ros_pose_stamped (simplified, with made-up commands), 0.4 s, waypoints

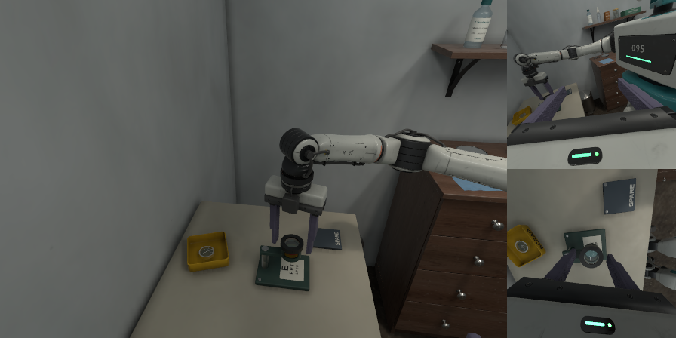R 563 -319 927, 0 0 -100, -94 35 0, 76. L 337 58 1119, -31 -93 -22, -94 33 -8, 128. Camera 615 218 1448, 6 -86 -51, -100 -6 -2
right_pose: {position: {x: 0.5630, y: -0.3189, z: 0.9267}, orientation: {x: -0.571, y: 0.821, z: 0.000, w: 0.000}}
right_gripper: {position: 0.0758}
left_pose: {position: {x: 0.3371, y: 0.0575, z: 1.1195}, orientation: {x: 0.431, y: -0.653, z: 0.386, w: 0.489}}
left_gripper: {position: 0.1280}

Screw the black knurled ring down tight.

right_pose: {position: {x: 0.5630, y: -0.3189, z: 0.9567}, orientation: {x: -0.573, y: 0.819, z: 0.000, w: -0.001}}
